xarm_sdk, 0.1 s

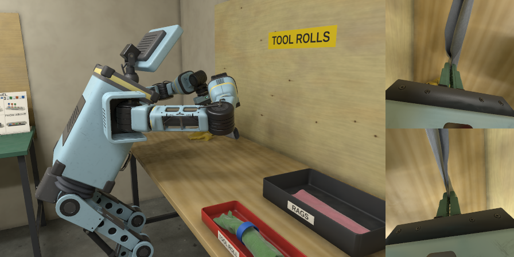R 550 -161 181, 32 10 -94, 95 0 32, 4. L 552 56 178, 31 -9 -95, -95 0 -31, 4. Base. Camera -134 -1377 501, 36 90 -24, 92 -38 -2
right.set_servo_cartesian([550.0, -160.5, 180.6, 161.3, -5.3, 92.0])
right.set_gripper_position(33)
left.set_servo_cartesian([552.2, 56.1, 177.8, -161.9, -4.6, -91.7])
left.set_gripper_position(30)
base.move(0.0, 0.0, 0.0)

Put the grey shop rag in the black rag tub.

right.set_servo_cartesian([550.0, -161.3, 180.6, 161.2, -5.4, 92.0])
right.set_gripper_position(0)
left.set_servo_cartesian([552.3, 55.7, 177.9, -161.8, -4.5, -91.7])
left.set_gripper_position(0)
base.move(0.0, -16.3, 0.0)
